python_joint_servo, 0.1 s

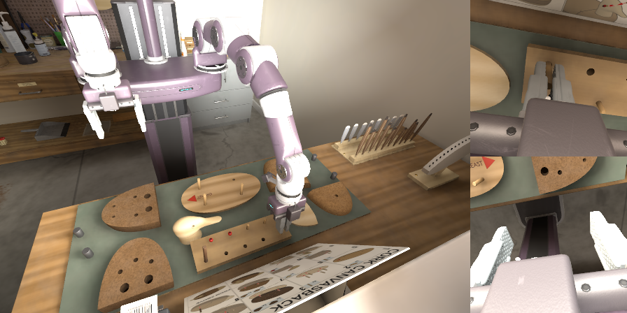R joints -11 1 25 125 0 29 11, 322 -137 312, 0 0 -100, 0 -100 0, 94. L joints 5 79 11 48 1 34 -7, 610 238 64, 13 0 -99, 0 -100 0, 9. Torso joints 866. Base. Camera 879 -44 644, -69 30 -65, 36 93 4
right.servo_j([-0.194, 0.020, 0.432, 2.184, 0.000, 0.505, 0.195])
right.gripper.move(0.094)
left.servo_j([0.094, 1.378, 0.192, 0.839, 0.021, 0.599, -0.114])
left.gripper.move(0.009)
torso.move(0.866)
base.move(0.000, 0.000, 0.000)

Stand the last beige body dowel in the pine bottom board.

right.servo_j([-0.194, 0.018, 0.432, 2.187, 0.000, 0.504, 0.195])
left.servo_j([0.092, 1.246, 0.245, 0.957, 0.022, 0.562, -0.114])
left.gripper.move(0.000)
